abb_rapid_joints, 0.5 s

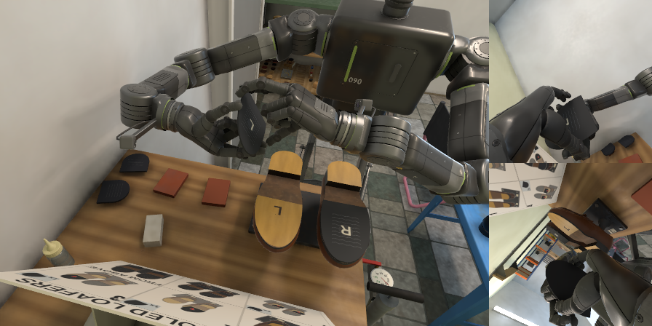R joints 71 53 -51 72 152 -88 103, 517 -217 266, -12 86 50, -6 49 -87, 82, tips 15 1 124, 23 98 126, 6 98 126, -10 43 56, -22 42 51. L joints 67 6 -50 89 99 -32 -36, 484 -207 271, 9 -86 -50, -6 50 -86, 96, tips 15 12 123, 24 -106 124, 6 -106 125, -10 -41 66, -21 -39 60. Torso joints 224. Base. Camera 907 -87 578, -68 -23 -70, -36 93 4
T_ROB_R: MoveAbsJ [71.1,53.2,-50.6,72.0,151.8,-87.9,102.8], vmax, fine, tool0;
T_ROB_R: g_MoveTo 82.4;
T_ROB_R: Set_thumb [15.2,0.8,124.3];
T_ROB_R: Set_index [23.4,98.3,126.2];
T_ROB_R: Set_middle [6.1,97.9,125.6];
T_ROB_R: Set_ring [-10.2,43.0,55.9];
T_ROB_R: Set_little [-21.8,41.8,50.8];
T_ROB_L: MoveAbsJ [67.5,6.1,-49.8,88.9,99.0,-31.5,-36.4], vmax, fine, tool0;
T_ROB_L: g_MoveTo 96.0;
T_ROB_L: Set_thumb [15.2,12.3,123.0];
T_ROB_L: Set_index [24.0,-105.9,124.3];
T_ROB_L: Set_middle [5.8,-106.1,124.9];
T_ROB_L: Set_ring [-9.6,-40.6,65.6];
T_ROB_L: Set_little [-20.9,-38.7,59.8];
Set_torso [224.3];
Set_base [0.0,0.0,0.0];

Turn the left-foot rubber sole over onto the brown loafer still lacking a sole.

T_ROB_R: g_MoveTo 67.1;
T_ROB_R: Set_thumb [16.1,8.7,125.3];
T_ROB_R: Set_index [23.3,98.9,126.4];
T_ROB_R: Set_middle [6.2,89.9,125.9];
T_ROB_R: Set_ring [-10.6,42.6,55.5];
T_ROB_R: Set_little [-21.4,41.7,50.8];
T_ROB_L: MoveAbsJ [67.2,5.6,-49.8,88.4,98.9,-31.4,-37.0], vmax, fine, tool0;
T_ROB_L: Set_thumb [15.2,12.4,123.1];
T_ROB_L: Set_index [24.0,-104.9,124.3];
T_ROB_L: Set_middle [5.9,-106.0,124.9];
T_ROB_L: Set_ring [-9.7,-40.7,65.1];
T_ROB_L: Set_little [-20.6,-38.7,59.8];
Set_base [0.1,-0.1,0.0];
